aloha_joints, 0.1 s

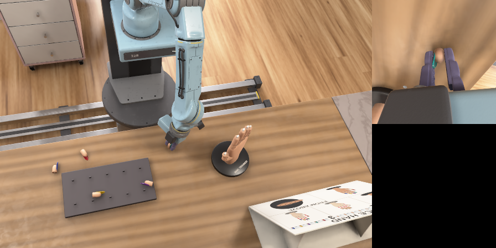R joints -15 49 -13 96 -16 34 65, 631 10 25, 14 -23 -96, -87 -49 -1, 15. Torso joints 499. Base. Camera 1141 -174 1129, -46 20 -87, 23 97 10
[-0.253, 0.855, -0.235, 1.683, -0.284, 0.588, 1.128, 0.21, 0.499, 0.000, 0.000, 0.000]

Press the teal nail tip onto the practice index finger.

[-0.282, 0.815, -0.242, 1.640, -0.304, 0.686, 1.102, 0.00, 0.499, 0.000, 0.000, 0.000]
